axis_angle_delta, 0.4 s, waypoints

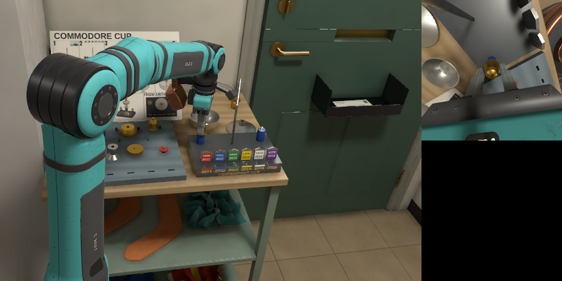R 610 -217 878, 1 0 -100, -100 8 -1, 34. Camera -502 -244 1590, 82 0 -57, 5 -100 8

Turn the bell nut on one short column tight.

position: 0.0 0.0 0.0; rotation: 0.01 0.00 -1.00 22.7; gripper: 2.0
